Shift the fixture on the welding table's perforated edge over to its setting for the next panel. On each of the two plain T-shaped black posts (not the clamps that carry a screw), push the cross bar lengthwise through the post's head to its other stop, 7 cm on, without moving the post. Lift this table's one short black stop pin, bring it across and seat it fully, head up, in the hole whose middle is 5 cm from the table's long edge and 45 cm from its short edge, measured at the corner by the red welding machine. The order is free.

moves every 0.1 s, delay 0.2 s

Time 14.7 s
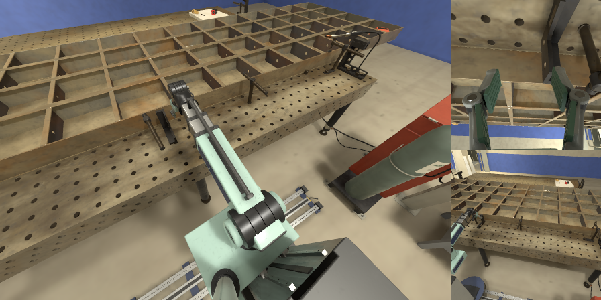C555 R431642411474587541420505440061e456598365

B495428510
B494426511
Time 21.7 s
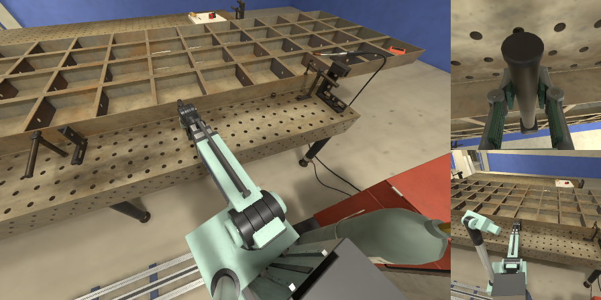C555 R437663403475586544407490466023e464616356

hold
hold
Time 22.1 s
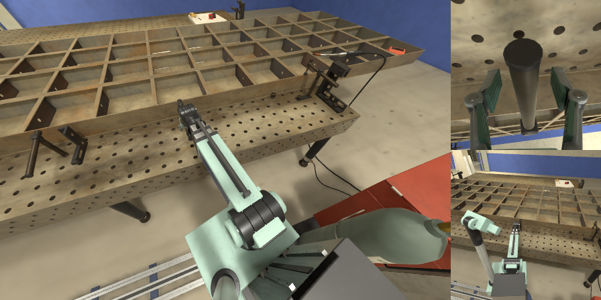C555 R438663402476587542406491466061e464615356

R500485500
R501469501
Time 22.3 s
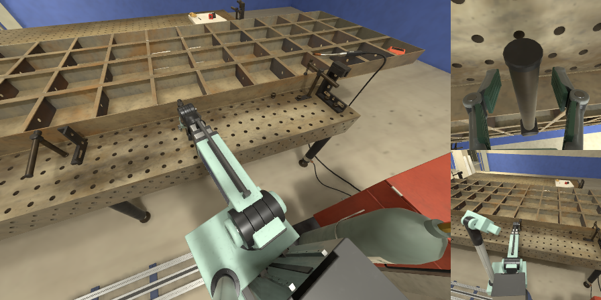C555 R438663402476587542406491466061e464615356

R506452505
R514444511
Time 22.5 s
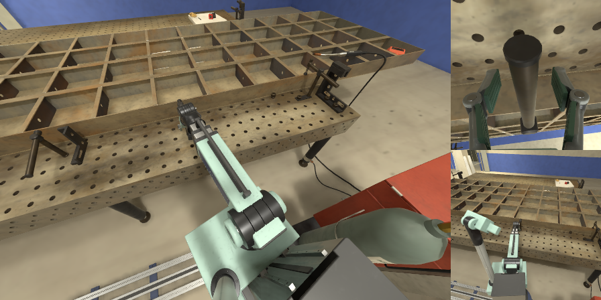C555 R438661402476587542406491466061e464615356

R529451522500502500500
R543466533500504499500
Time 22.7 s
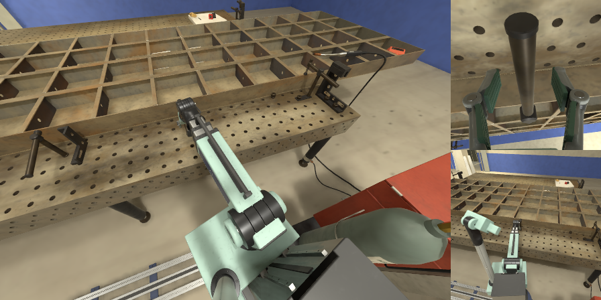C555 R438654402476587542406491466061e465610357

R554482542500506499500
R560493546501506499500
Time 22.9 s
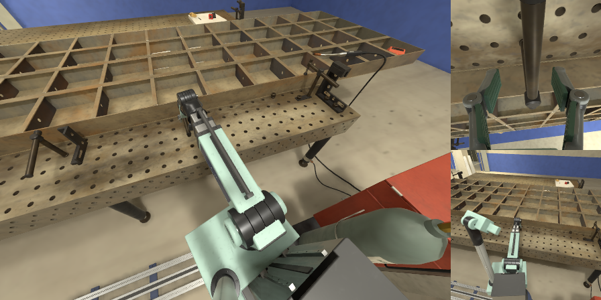C555 R443646405476587542406491467061e467602359

R562501547501506499500
R563505547501506499500
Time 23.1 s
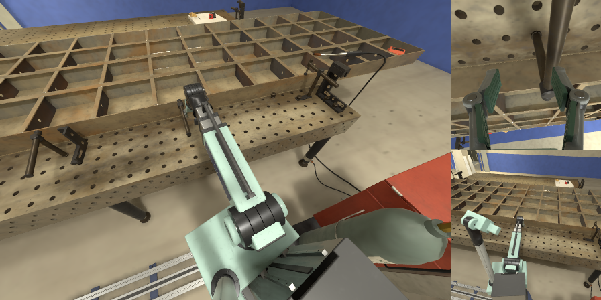C555 R451643412478588543405491470061e472599364

R564509547501506499500
R564511546500506499500
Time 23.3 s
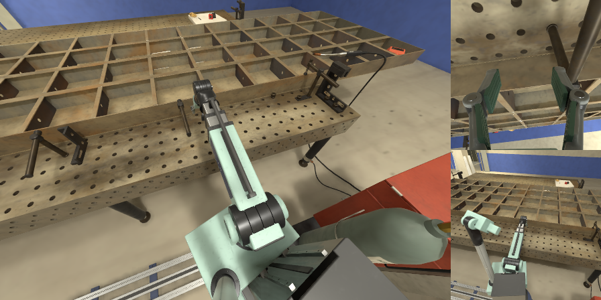C555 R460643419479587544404491472061e479599370

R564512545501505499500
R564513545501505499500
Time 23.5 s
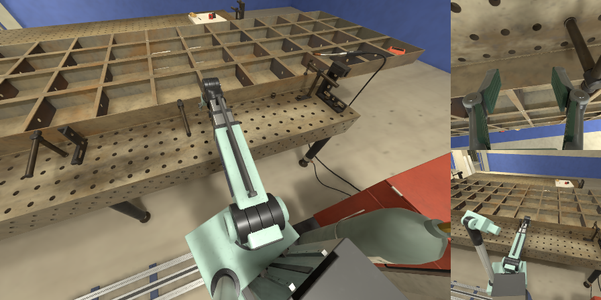C555 R470645426481587545403492475061e485600376

R564514545501504498500
R564514545500504498500
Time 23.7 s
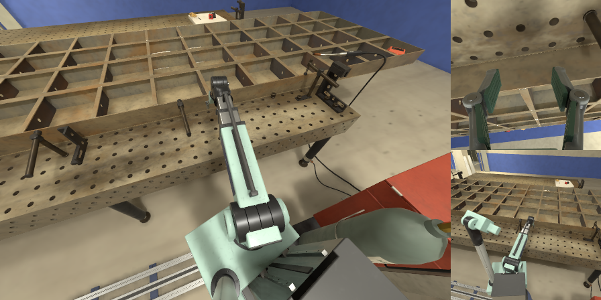C555 R480647433482587545403492478061e493601382

R564514545500504498500
R564515545501504499500
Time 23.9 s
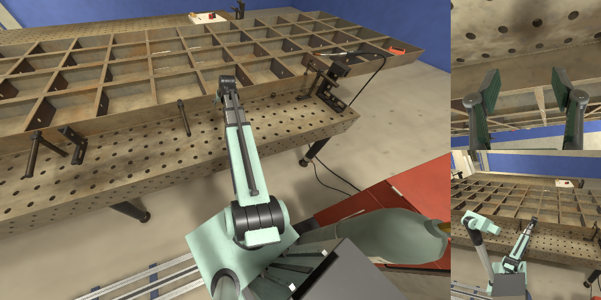C555 R489649440484587546402493480061e500603388

R564514545501503499500
R564514544501503499500
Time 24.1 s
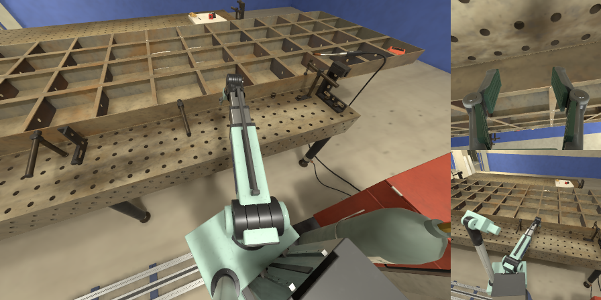C555 R499651447485588546402493482061e507604394

R564514545
R564514545501502499500
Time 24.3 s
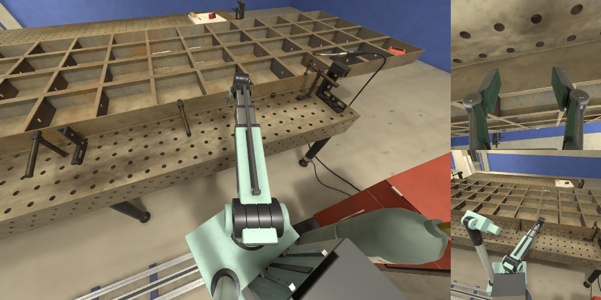C555 R509653454486587547402494483061e515606401

R563514545501502499500
R563515544
